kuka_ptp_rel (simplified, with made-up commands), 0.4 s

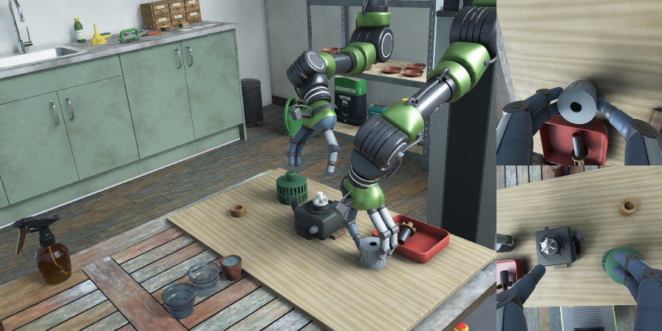R joints -9 2 95 42 -70 89, 559 -72 898, 37 6 -92, -4 -100 -8, 100, tips 0 -59 145, 12 58 147, -12 58 146. L joints -4 35 37 28 -75 80, 641 163 809, 2 22 -97, -10 -97 -23, 44, tips 0 31 145, 12 -31 147, -12 -31 147. Torso joints 725. Camera 1341 673 1381, -57 -72 -40, -75 65 -10

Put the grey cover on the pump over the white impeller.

R: PTP_REL {A1 9.85, A2 -7.57, A3 4.48, A4 3.02, A5 -5.32, A6 -18.77}
R: GRIP(100.5)
L: PTP_REL {A1 -1.06, A2 -10.82, A3 27.00, A4 0.80, A5 -3.75, A6 12.93}
L: GRIP(28.8)
L: SET_thumb({thumb_x 0.0, thumb_y -1.7, thumb_z -0.8})
L: SET_index({index_x 0.0, index_y 1.9, index_z -0.7})
L: SET_middle({middle_x 0.0, middle_y 1.9, middle_z -0.7})
